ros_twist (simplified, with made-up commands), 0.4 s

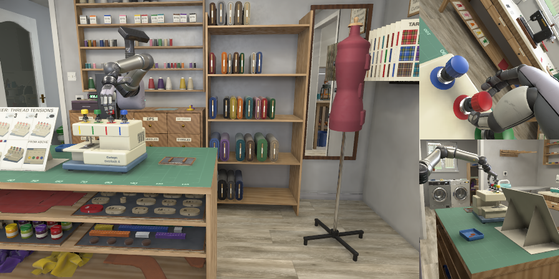R 198 -693 260, 1 1 -100, 11 -99 -1, 36, tips 13 15 104, 21 64 106, 6 63 105, -8 34 55. Base. Camera 722 -1871 388, -7 98 -21, 100 8 0

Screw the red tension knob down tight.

twist: {linear: {x: -0.002, y: -0.001, z: 0.001}, angular: {x: 0.00, y: -0.01, z: 1.94}}
gripper: {position: 0.036}
thumb: {thumb_x: 0.000, thumb_y: 0.000, thumb_z: 0.000}
index: {index_x: 0.000, index_y: 0.000, index_z: 0.000}
middle: {middle_x: 0.000, middle_y: 0.000, middle_z: 0.000}
ring: {ring_x: 0.000, ring_y: 0.000, ring_z: 0.000}
cmd_vel: {linear: {x: 0.000, y: 0.000}, angular: {z: 0.000}}
